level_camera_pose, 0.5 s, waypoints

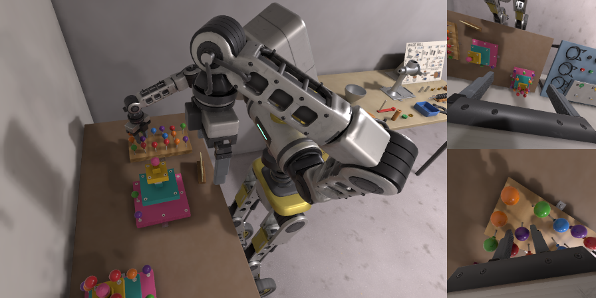R -316 881 906, 4 100 6, 50 -7 86, 36. L 6 356 337, 0 100 0, 30 0 -96, 110. Base. Camera 962, 6 71 70, 100 -9 0
R421720477504600506550493586036 L502589334500600500530500404110 B500500500

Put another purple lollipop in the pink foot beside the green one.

R421714476504600506550493586023
